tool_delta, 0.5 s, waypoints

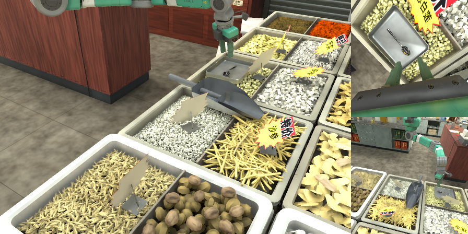R 211 500 1202, 18 97 16, 49 6 -87, 40. Base. Camera 596, 0 57 82, 100 0 0

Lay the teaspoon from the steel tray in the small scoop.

R547460579504500444500 B500500500
